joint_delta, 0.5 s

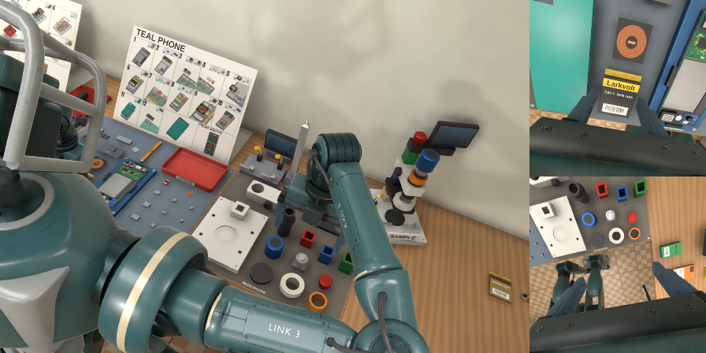R joints 5 105 17 122 -65 100 -144, 309 -368 1052, 0 0 -100, 0 -100 0, 110. L joints 90 67 -111 122 -101 73 -126, 360 282 806, 0 0 -100, -4 -100 0, 65. Torso joints 338. Base. Camera -194 -404 1675, 68 19 -71, 40 -91 14

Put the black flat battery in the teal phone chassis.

L503501502502503504500484 B500500500
